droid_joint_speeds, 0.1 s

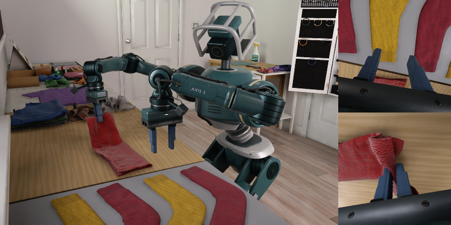R joints 111 37 -103 79 112 -90 35, 530 -196 923, -3 11 -99, 9 -99 -11, 9. L joints 109 47 -90 87 102 -105 -51, 491 263 963, -1 2 -100, 100 -6 -1, 46. Torso joints 246. Base. Camera 915 991 1337, -50 -81 -30, -85 52 1

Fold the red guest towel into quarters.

[0.11, -0.29, 0.04, -0.11, 0.01, -0.18, 0.20, 0.96, 0.00, 0.00, 0.00, 0.00, 0.00, 0.00, 0.00, 0.58, 0.000, 0.000, 0.000, 0.00]
